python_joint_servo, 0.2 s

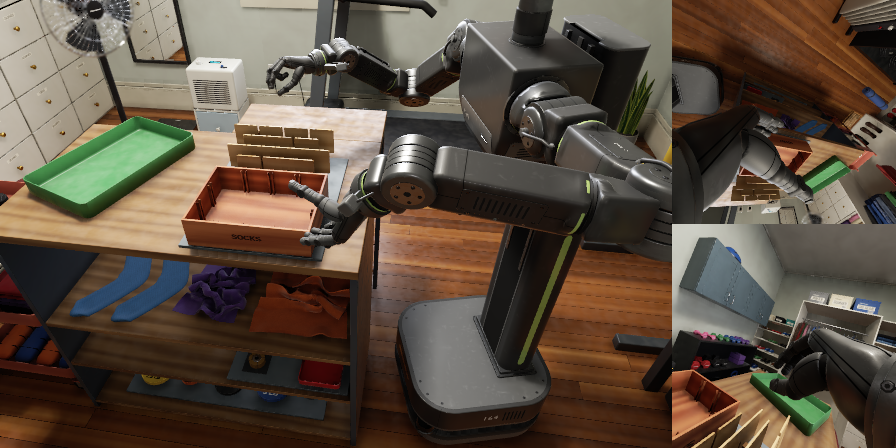R joints 14 45 -1 123 43 -40 33, 558 -239 814, 62 46 -63, 73 -4 69, 13, tips 13 26 105, 20 53 106, 5 52 105, -9 34 56, -18 32 50. L joints -5 100 14 108 -63 52 -20, 523 352 877, 80 -58 -13, 12 -6 99, 81, tips 13 10 103, 18 -89 104, 3 -90 105, -11 -90 102, -24 -88 86. Torso joints 729. Base. Camera 523 908 1320, -7 -76 -64, -99 11 -2
right.servo_j([0.239, 0.784, -0.019, 2.151, 0.755, -0.702, 0.570])
right.gripper.move(0.013)
right.move_thumb(0.013, 0.026, 0.105)
right.move_index(0.020, 0.053, 0.106)
right.move_middle(0.005, 0.052, 0.105)
right.move_ring(-0.009, 0.034, 0.056)
right.move_little(-0.018, 0.032, 0.050)
left.servo_j([-0.080, 1.738, 0.238, 1.888, -1.097, 0.909, -0.344])
left.gripper.move(0.081)
left.move_thumb(0.013, 0.010, 0.103)
left.move_index(0.018, -0.089, 0.104)
left.move_middle(0.003, -0.090, 0.105)
left.move_ring(-0.011, -0.090, 0.102)
left.move_little(-0.024, -0.088, 0.086)
torso.move(0.729)
base.move(0.000, 0.000, 0.000)

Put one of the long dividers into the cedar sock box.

right.servo_j([0.232, 0.739, -0.049, 2.194, 0.522, -0.751, 0.538])
right.move_index(0.020, 0.052, 0.105)
right.move_middle(0.005, 0.052, 0.106)
right.move_little(-0.018, 0.032, 0.051)
left.servo_j([-0.238, 1.733, 0.316, 1.784, -0.842, 0.868, -0.479])
